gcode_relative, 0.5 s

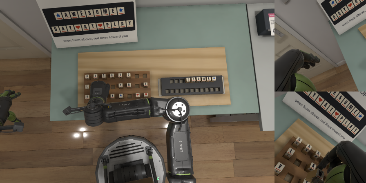R 498 16 127, 0 0 -100, 99 -17 0, 5, tips 15 31 124, 16 59 125, 6 44 70, -10 41 62, -21 40 56. L 481 314 244, 0 0 -100, -100 0 0, 96, tips 15 12 123, 21 -106 124, 4 -106 125, -13 -107 122, -28 -104 102. Base. Camera 329 -125 1060, 15 -3 -99, -20 -98 -1

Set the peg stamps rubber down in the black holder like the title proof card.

T1 G91 G1 X-1.3 Y-112.0 Z3.3 A0.0 B0.0 C0.0 S0.0
T1 M100 (middle) 0.1 0.3 -4.2
T1 M100 (ring) 0.1 0.9 -4.0
T1 M100 (little) -0.6 0.6 -3.0
T2 G91 G1 X0.0 Y-0.6 Z0.2
